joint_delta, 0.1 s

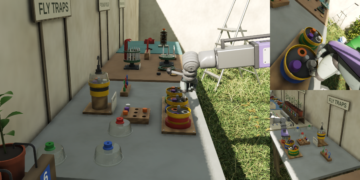R joints 7 82 118 -38 -84 99, 640 -185 86, 3 -2 -100, -17 -99 1, 3, tips 15 31 122, 15 66 122, 7 32 71, -8 29 64, -17 31 56. Torso joints 672. Base. Camera 822 1071 521, 4 -95 -30, -100 -4 0

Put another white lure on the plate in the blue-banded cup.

R500501500500500499504t500497499i500504500m500500500r500500500l500500501 B500500500
